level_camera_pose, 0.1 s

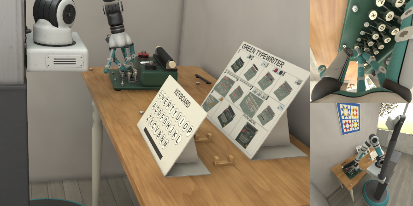R -93 506 1899, 25 96 -9, 91 -26 -32, 4, tips 0 -10 147, 113 -37 129, 7 8 146, -7 7 146, -111 -36 131. Base. Camera 580, 2 33 94, 100 -7 0
R477627725525596491591474468004t500500500i500500500m500500500r500500500l500500500 B500500500

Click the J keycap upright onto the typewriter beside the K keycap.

R478627724526596494594474480004t500501500m499500500r502501500l498499498
